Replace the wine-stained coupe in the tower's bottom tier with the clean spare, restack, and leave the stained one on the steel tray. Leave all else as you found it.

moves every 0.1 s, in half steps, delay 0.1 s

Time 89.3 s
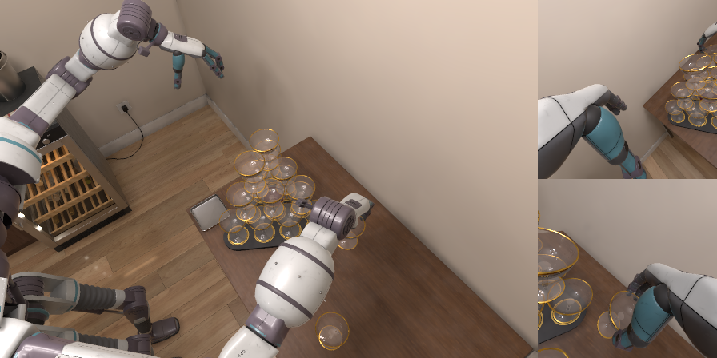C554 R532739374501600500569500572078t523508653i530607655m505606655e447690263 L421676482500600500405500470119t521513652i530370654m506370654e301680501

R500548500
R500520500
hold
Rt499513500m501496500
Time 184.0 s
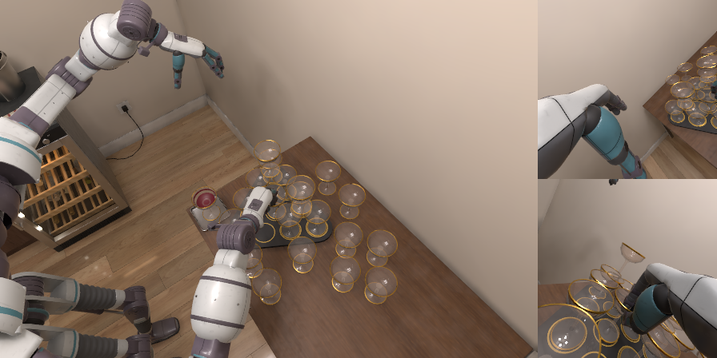C554 R469751404518589541540455580000t520544653i529564654m506564654e422729249 L421676482500600500405500470119t521513652i530370654m506370654e301680501

R500502500
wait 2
Rt501514496i499492497m500495498
Rt499500500i500499500m500499500
Rt500499500i500501500m500501500
hold
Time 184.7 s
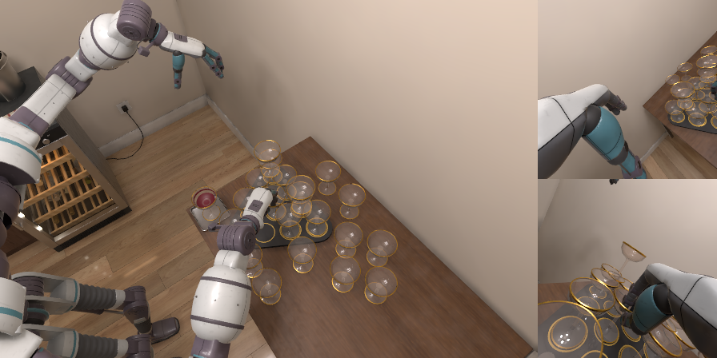C554 R469751404518589542540455580002t520542653i531564655m506565655e422729249 L421676482500600500405500470119t521513652i530370654m506370654e301680501

Rt500500499i500501499m500501499
R500498500500498500500t500499500m500501500
R500486500t500495500i500505500m500506500
R502468500t501491500i500513500m500513500
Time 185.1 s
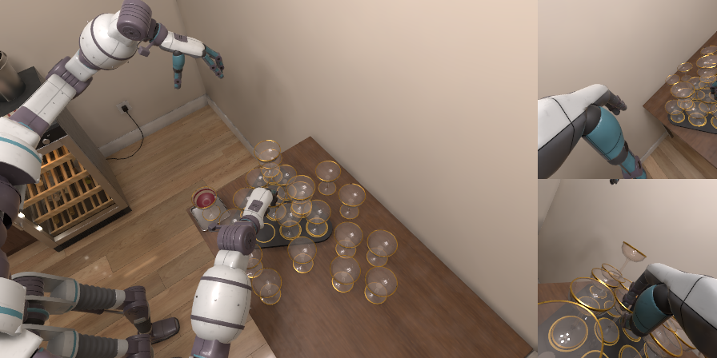C554 R469751404518589542539455580005t520541653i531566654m506566654e422729249 L421676482500600500405500470119t521513652i530370654m506370654e301680501

R502438500t501490500i499516500m500515500
R502412498t501490500i499514500m500513500e525470505
R503394496t501495500
R509392491500502502500t500499500
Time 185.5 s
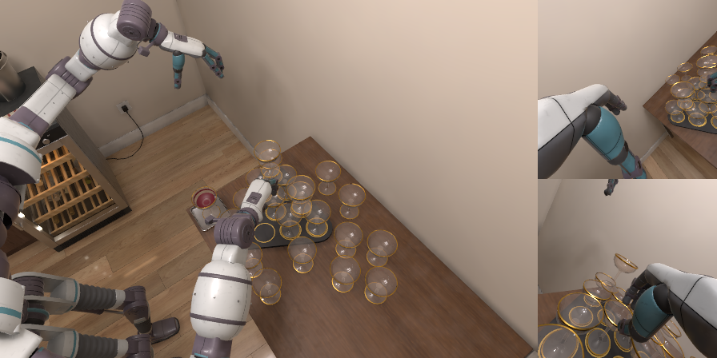C554 R469737404518589542539454580034t521529653i530583654m506583654e426725249 L421676482500600500405500470119t521513652i530370654m506370654e301680501

R521390479500504502500t500501500
R532400467498508500500t500502500
R548418451498510500500
R563442439500512500500
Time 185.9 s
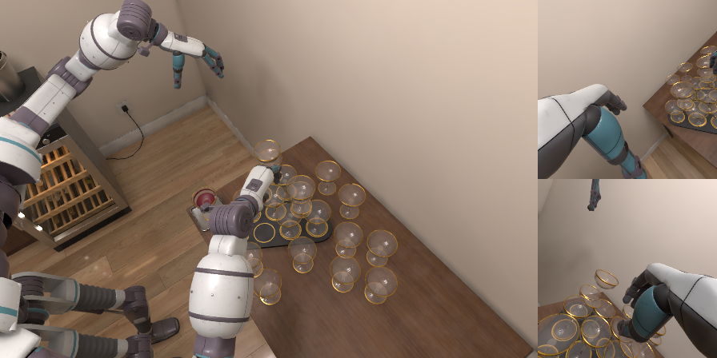C554 R473719400519589541542455579035t521529653i530585654m506585654e432715248 L421676482500600500405500470119t521513652i530370654m506370654e301680501

R575468427500512500500
R579490423500514500500
R581512423500514500500
R579526425500516500500e478500458
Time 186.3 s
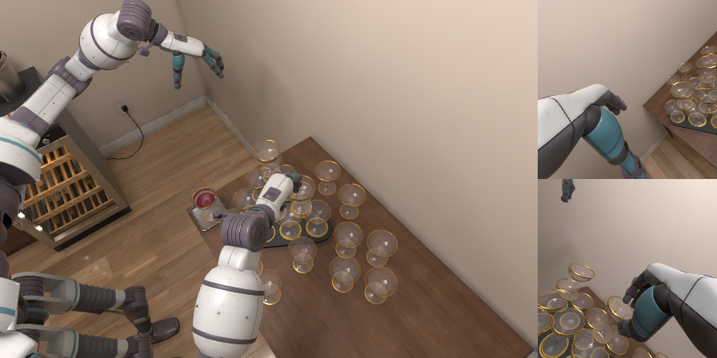C554 R489711384523589539549455575034t521530653i530585654m506585654e433707239 L421676482500600500405500470119t521513652i530370654m506370654e301680501

R577538425498516500500e477506463
R573544428498516498500
R573550428498518498500
R573548430500518498500
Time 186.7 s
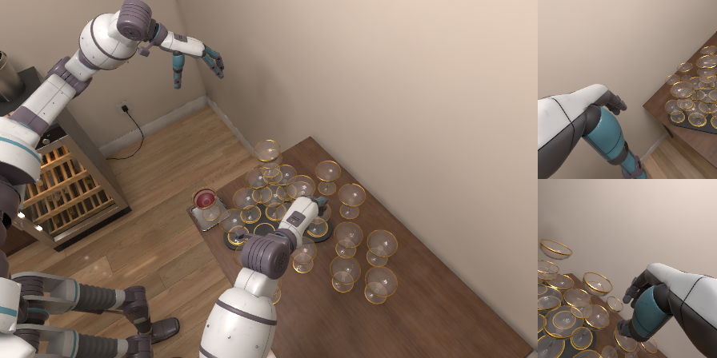C554 R505719369527590535557456569034t521530653i530585654m506585654e428708231 L421676482500600500405500470119t521513652i530370654m506370654e301680501

R573550430500516500500
R571550430500516498500
R571552430498516498500
R571554430498516498500
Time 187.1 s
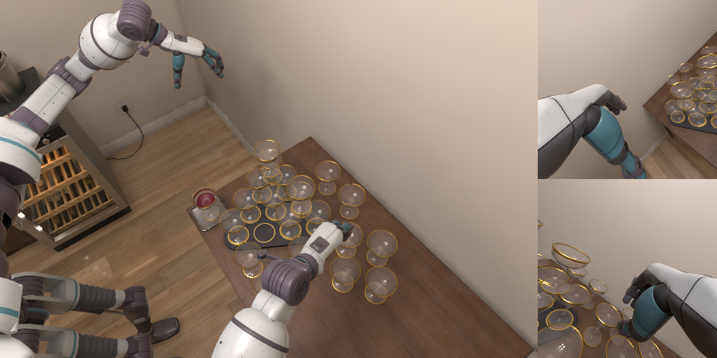C554 R520729355531590532565456562034t521530653i530585654m506585654e425709226 L421676482500600500405500470119t521513652i530370654m506370654e301680501

R573550430500514500500
R572550432500514500500
R570548434498512498500e501492492
R563546439498510498500e507482491
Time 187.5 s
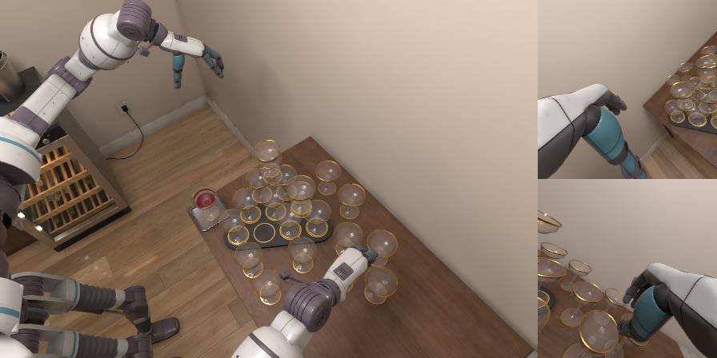C554 R535739340533590528570456556034t521530653i530585654m506585654e423709224 L421676482500600500405500470119t521513652i530370654m506370654e301680501

R548534453500508498500e505484493
R530520470e502492498
R512510486
R503504496
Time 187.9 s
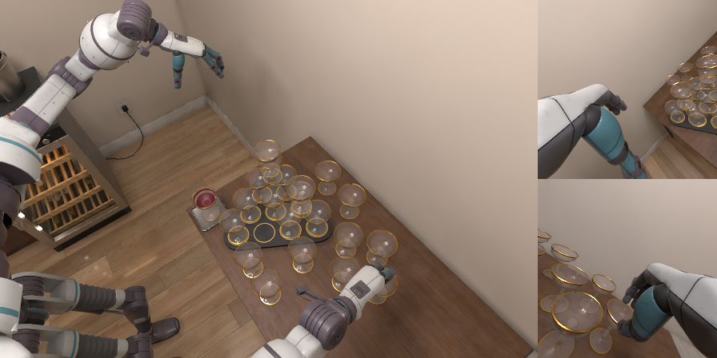C554 R543746332535590527572456553034t521530653i530585654m506585654e424706222 L421676482500600500405500470119t521513652i530370654m506370654e301680501

hold
hold
R500506500t500502500i500498500m499497500
R498516500t500504500i500497500m499495500
R498532500
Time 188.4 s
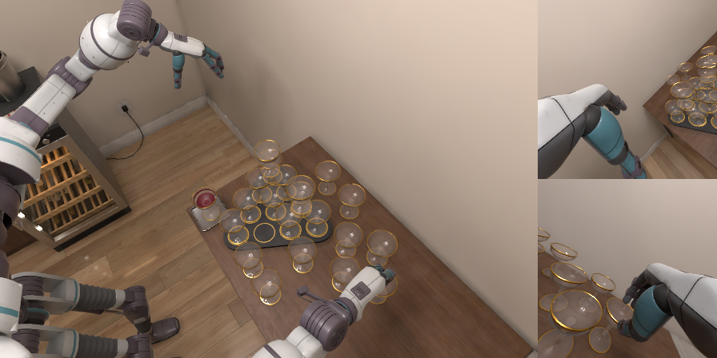C554 R544746332535590526572456553033t521531653i530584654m506584654e424706223 L421676482500600500405500470119t521513652i530370654m506370654e301680501

R498540500t500503500i500497500m500495500
R500536498t500503500i500497500m500495500
R500524500m500495500
R500512500t500503500i500497500m500495500
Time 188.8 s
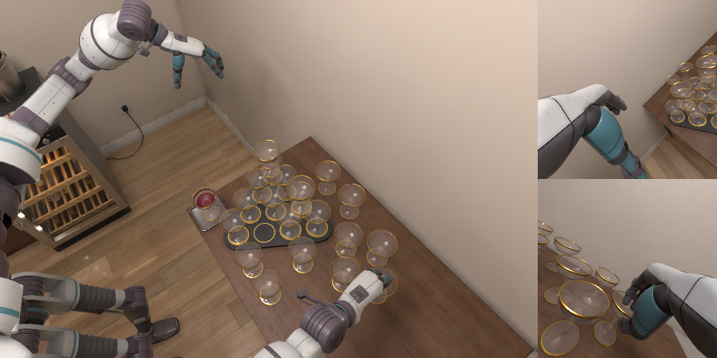C554 R543753332535590526572456553024t522535653i530581654m505578654e423709223 L421676482500600500405500470119t521513652i530370654m506370654e301680501

Rt500503500i500497500m500495500
Rt500503500i500497500m500495500
Rt500503500i500497500m500495500
Rt500503501i500497501m500495500
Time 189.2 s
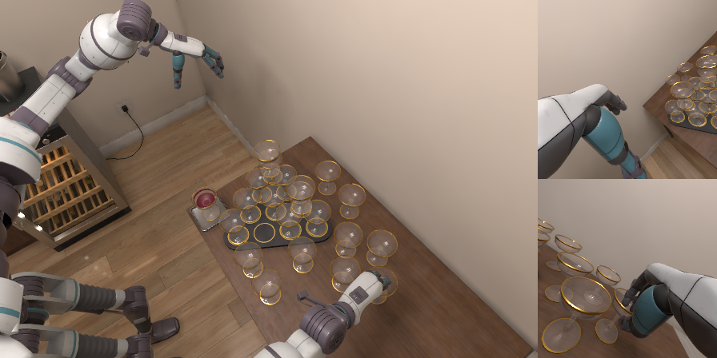C554 R543755332536590526572456553017t522538653i530577654m505572654e423710224 L421676482500600500405500470119t521513652i530370654m506370654e301680501

Rt500503501i500497501m500495500
Rt500499500i500495500m500496500
Ri500493500
Ri500494500m500499500
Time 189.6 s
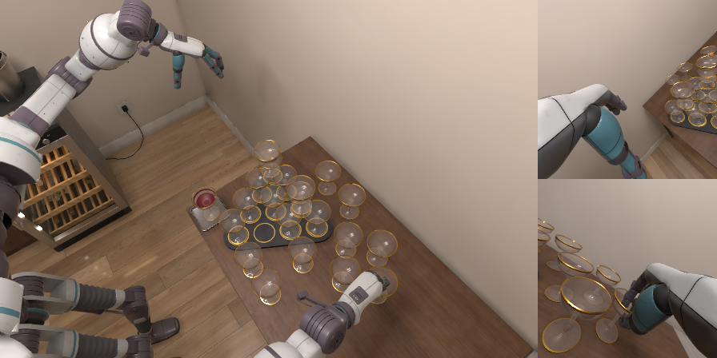C554 R543755332535590526572456553009t522540654i530573655m505566655e423710224 L421676482500600500405500470119t521513652i530370654m506370654e301680501

Ri500494500
Rt500507499i500496498m501497499
Rt501515496i499493496m501494497
hold
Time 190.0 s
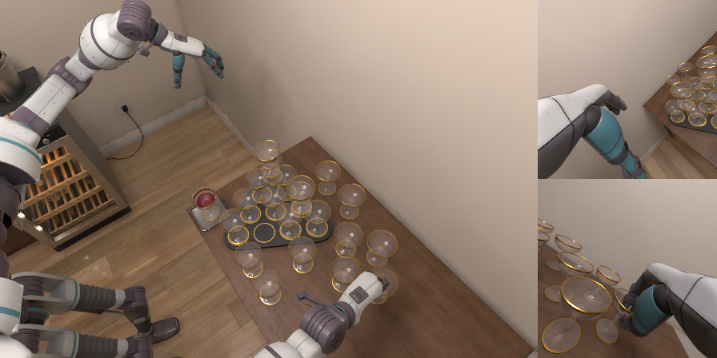C554 R543755332536590526572456553005t522540653i530565655m506565655e423710224 L421676482500600500405500470119t521513652i530370654m506370654e301680501

Rt501514496i499494497m500494497
Rt501515495i500491497m500494497
R500490500t501517495m500493497
R500476500i500490496m501492497
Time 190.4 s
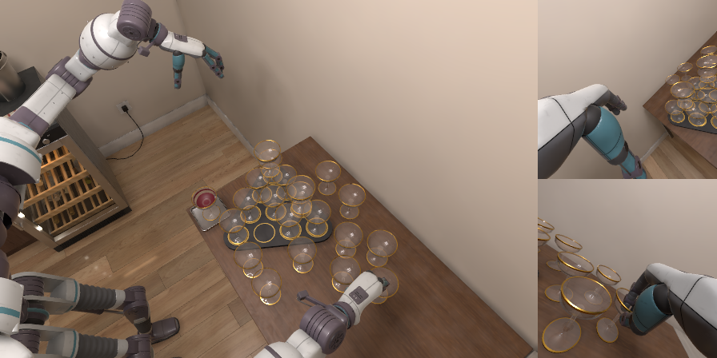C554 R543755332535590526572456553001t522543652i529565653m506564654e423710224 L421676482500600500405500470119t521513652i530370654m506370654e301680501

R500448500
R500418500t501517494i499490496m501492496
R498392500t501519494i499489496
R498382498t501522492i500488495m501491495
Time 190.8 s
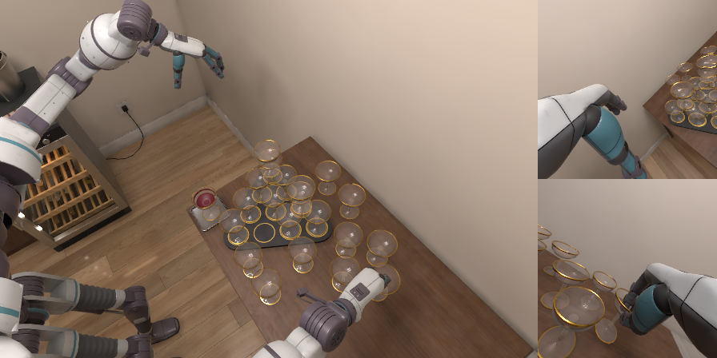C554 R543746332536590526572456553000t522543653i530564653m506564655e424706222 L421676482500600500405500470119t521513652i530370654m506370654e301680501

R483386508t502524491i500485494m501490495
R463398523500496500500t502525490i500485493
R435426541500494500500m500490494
R416452554500492500500
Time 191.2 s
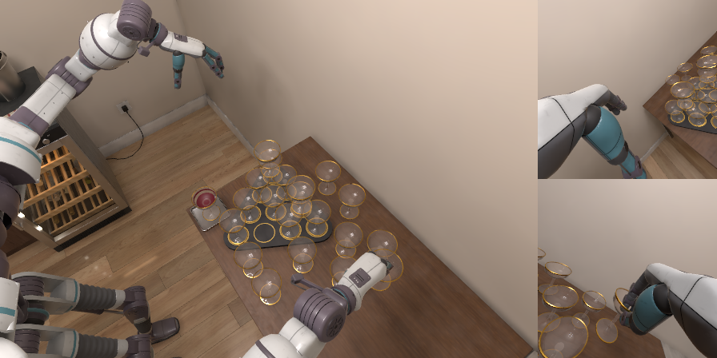C554 R540723333535590526572456554000t522543653i530564654m506564655e426698219 L421676482500600500405500470119t521513652i530370654m506370654e301680501

R403476559500490502500
R399486562500490502500
R399490562500488500500
R398490564500488500500
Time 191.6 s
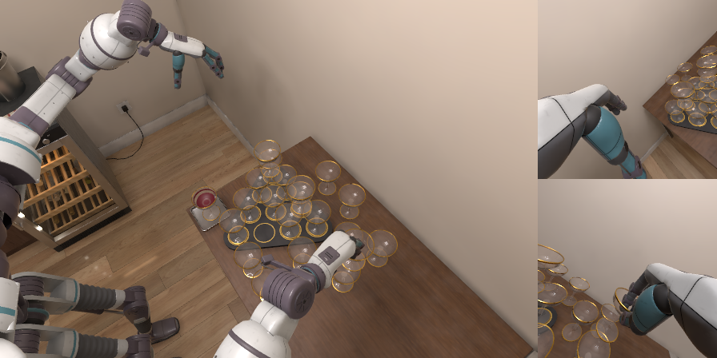C554 R521716345534590529569456558000t522543653i531563653m505564654e425698218 L421676482500600500405500470119t521513652i530370654m506370654e301680501

R399490562500488500500
R398490564500488502500
R400492564500488502500
R400490564500488500500
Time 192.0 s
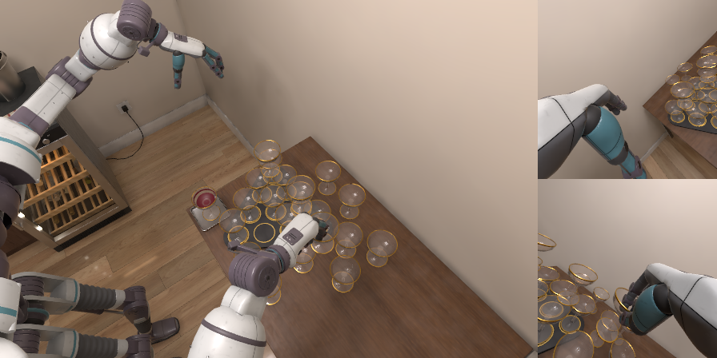C554 R501714357532590531564456563000t522543653i531563653m505564654e425701219 L421676482500600500405500470119t521513652i530370654m506370654e301680501

R399490562500488500500
R397488562500488500500
R398490564500488502500
R400494564500490502500
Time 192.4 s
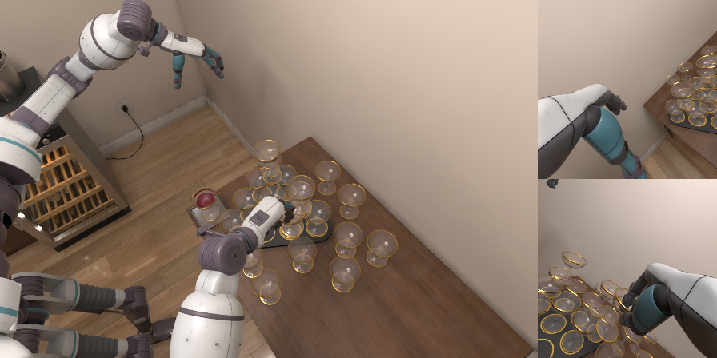C554 R480712370529590533559456568000t522543653i531563653m505564654e426705225 L421676482500600500405500470119t521513652i530370654m506370654e301680501

R407514559500490502500e504540546
R418544551500492500500
R442578536500494500500
R472600518
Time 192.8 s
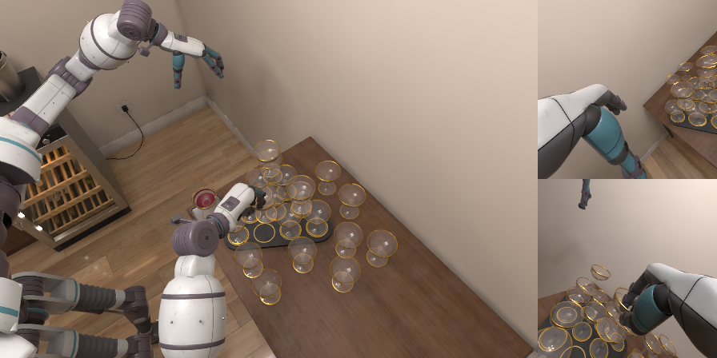C554 R461715382526590535554456572000t522543653i531563653m505564654e427713234 L421676482500600500405500470119t521513652i530370654m506370654e301680501

R492612503
R500614498
R500596498
R500568500
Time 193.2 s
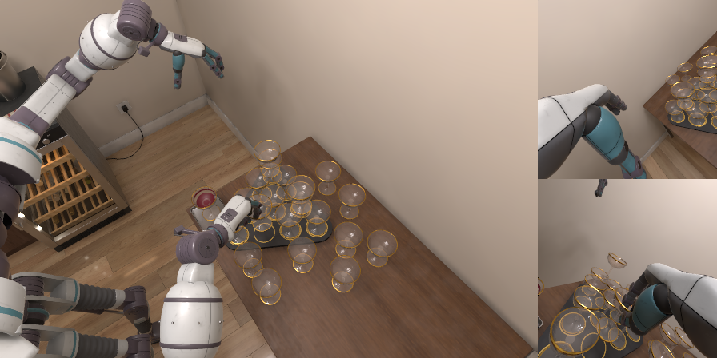C554 R457736384526590535554456572000t522543653i531563653m505564654e419723233 L421676482500600500405500470119t521513652i530370654m506370654e301680501

R500536500
R500514500
hold
hold
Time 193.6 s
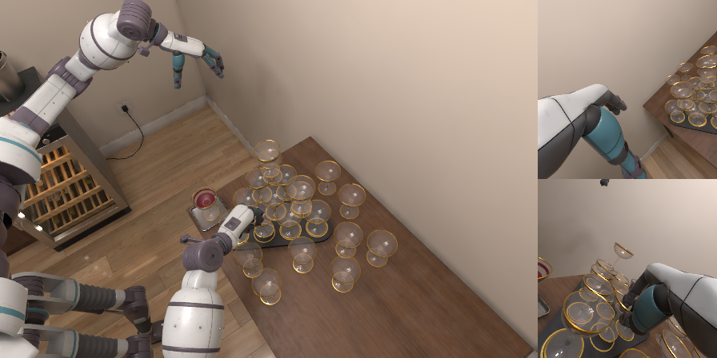C554 R457746385526590536553456572000t522543653i531563653m505564654e416727232 L421676482500600500405500470119t521513652i530370654m506370654e301680501

R500504500
R498510500498500500500
R498520500
R500524500496500503500
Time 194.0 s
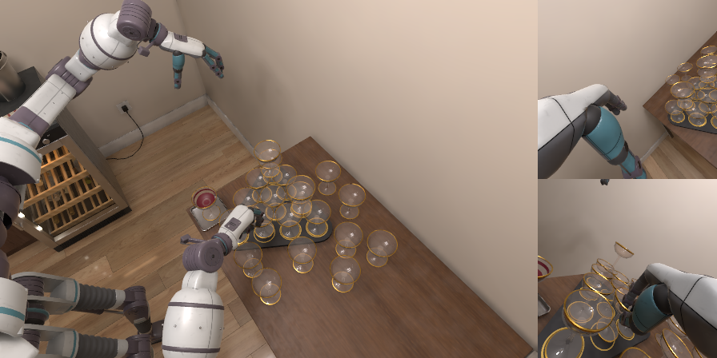C554 R457747384526590535553456572000t522543653i531563653m505564654e415727232 L421676482500600500405500470119t521513652i530370654m506370654e301680501

R500522500
R500512500
R500508498t501526490i498487494m502489494
hold
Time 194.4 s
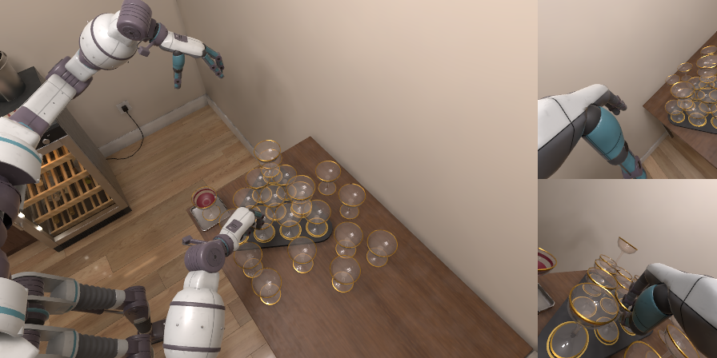C554 R457751385525591534554458573000t522543653i531563653m505564654e415728233 L421676482500600500405500470119t521513652i530370654m506370654e301680501

hold
hold
Rt501520494i499490496m499492496
R500500500500498500500t500507498i499497499m499497499
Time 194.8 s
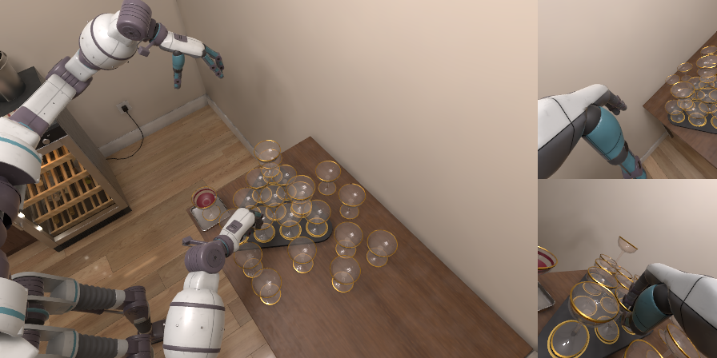C554 R457751384525591534554458573000t522543653i531563653m508564654e415728233 L421676482500600500405500470119t521513652i530370654m506370654e301680501

Rt500499500i500501500m501500500
Rm501501500
hold
R500498500t500499500i500501500m500501500
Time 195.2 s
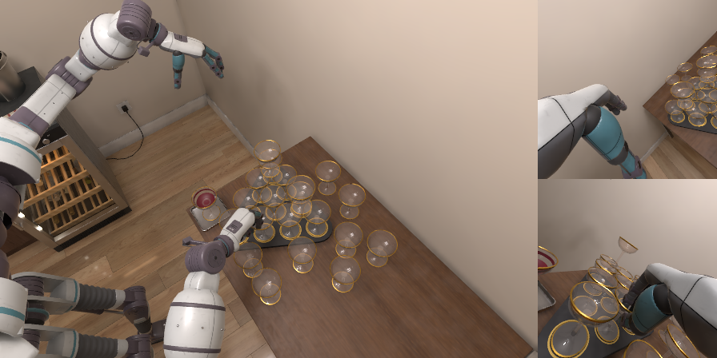C554 R457751384524591534553458574003t523541653i531565654m508565655e415728232 L421676482500600500405500470119t521513652i530370654m506370654e301680501

R500486500t500497500i500503500m500503500
R500468500t499493500i500510500m500510500
R502438500t499491500i500513500m499514499
R504414499t499490500i499514500m499515499
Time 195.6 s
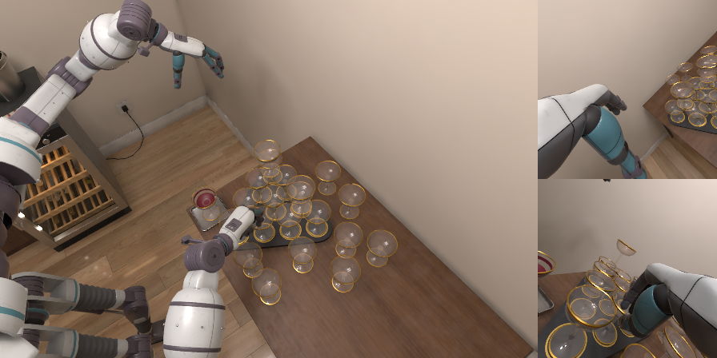C554 R457747384524591534553458574015t522536653i531572654m507572655e416727232 L421676482500600500405500470119t521513652i530370654m506370654e301680501

R512396500t500490500i499513501m499513500
R524394497498502502500t500490500i499512501m499511500
R546398494495506505500t500489500i500512500m499511500
R567410489493510507500t500489500i500511500m500511500
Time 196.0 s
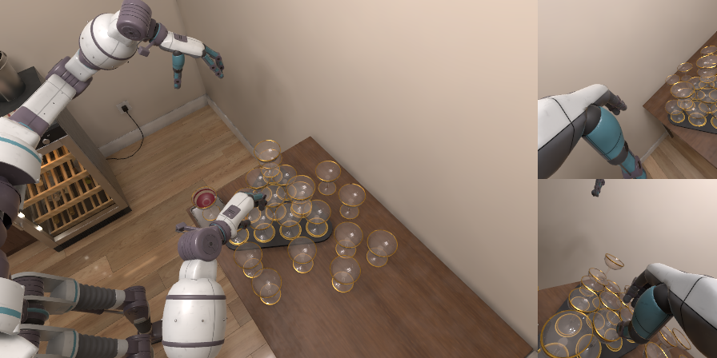C554 R460727384524591533554459573044t522524653i530589655m506589654e424718234 L421676482500600500405500470119t521513652i530370654m506370654e301680501

R589432486493512509500t500488500i500511500m500511500
R601454483493512509500t500489500i500511500m500511500e533456518
R610474481491512509500t500489500i500511500m500511500e527464521
R612486481491514509500t500489500i500511500m500511500e525468523
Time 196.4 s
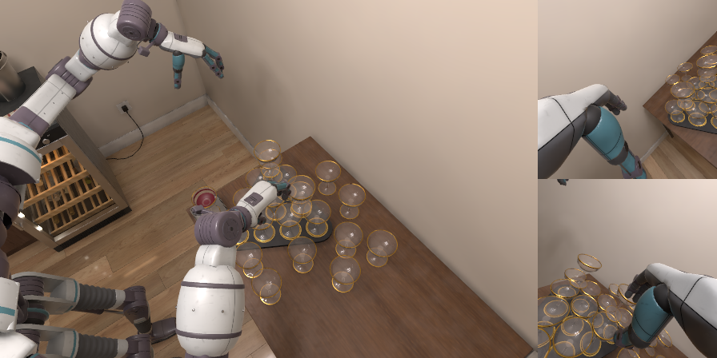C554 R476715381521594527561465571070t521511653i530601655m506602654e432707237 L421676482500600500405500470119t521513652i530370654m506370654e301680501

R612498481491514511500t500489500i500511500m500510500e526472527
R612508481491516511500t500489500i500510500m500510500
R614512481491516509500t500489500i500510500m500511500
R614514481491516509500i500507500
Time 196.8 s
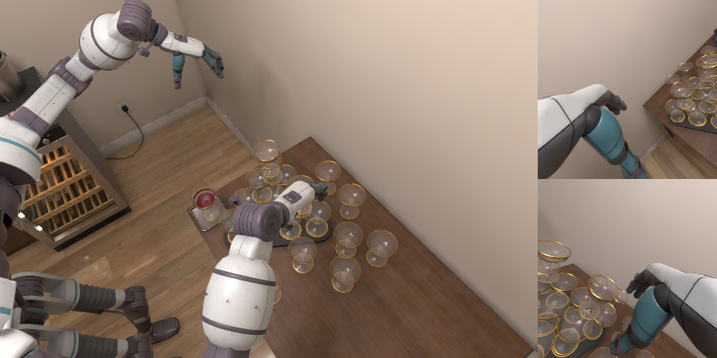C554 R501715376515597518571477566101t521495653i530617655m506617654e438701243 L421676482500600500405500470119t521513652i530370654m506370654e301680501

R612516481489514510500t500498500
R612516481489516510500t500501500
R612516481491516507500t500502500
R612520481491514507500
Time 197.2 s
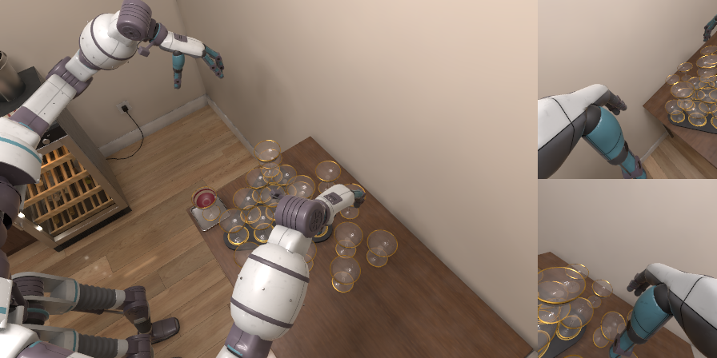C554 R521718373509599511578486561111t521491653i530623655m506623654e443695252 L421676482500600500405500470119t521513652i530370654m506370654e302680501

R610528481491514507500t500501500e519482564
R607536482493514507500e517484570
R597558483493512505500e513492569
R585570487492510503500e509496567
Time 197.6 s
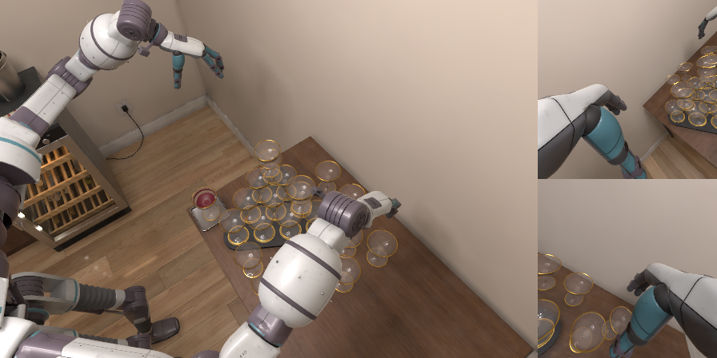C554 R545724368502600504585496552110t521493653i530623655m506623654e447691265 L421676482500600500405500470119t521513652i530370654m506370654e301680501

R559588492494508503500
R538590495496506501500
R518576496
R506550499
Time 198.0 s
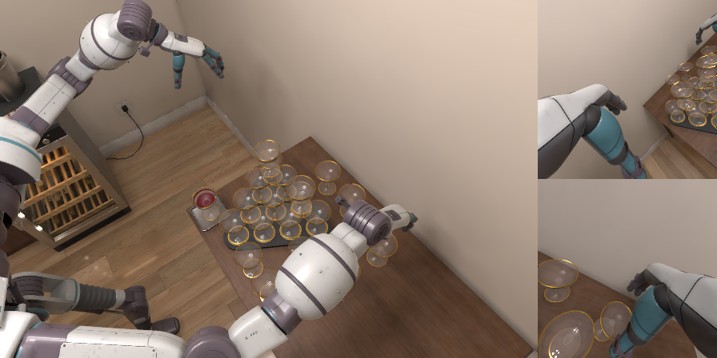C554 R556741366498600501587501548110t521493653i530623655m506623654e448691277 L421676482500600500405500470119t521513652i530370654m506370654e301680501

R500524500
hold
hold
hold
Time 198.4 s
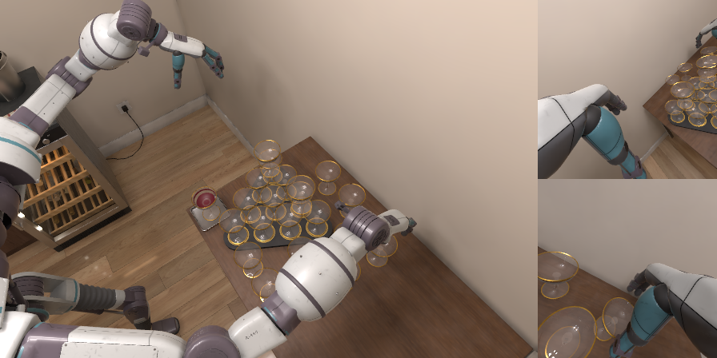C554 R557745366500600501588500548110t521493653i530623655m506623654e447693278 L421676482500600500405500470119t521513652i530370654m506370654e301680501

R500510500
R500518500
R498532500
R498540500
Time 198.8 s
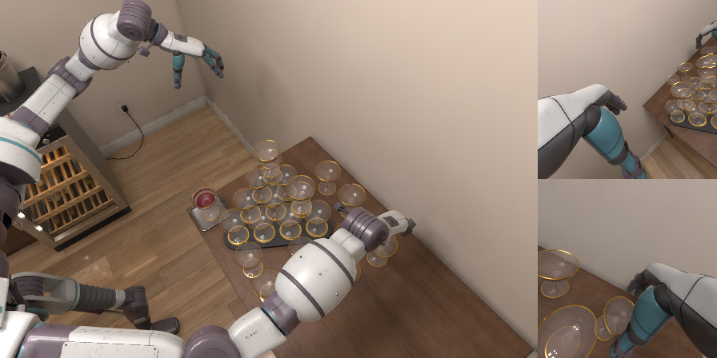C554 R557748366500600501588500548110t521493653i530623655m506623654e447694278 L421676482500600500405500470119t521513652i530370654m506370654e301680501

R498538500
R500526502
hold
R500504500
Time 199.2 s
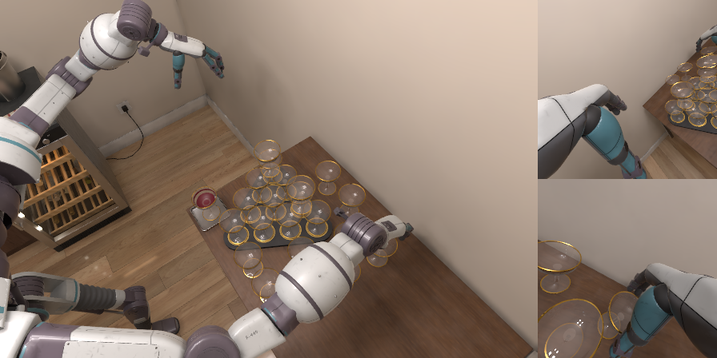C554 R557754367500600501588500548110t521493653i530623655m506623654e446697279 L421676482500600500405500470119t521513652i530370654m506370654e301680501

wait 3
Rt500504500i500496500m500496500
Rt500507500i500493500m500493500
Rt500510500i500491500m500490500
Rt500510500i500490500m500490500
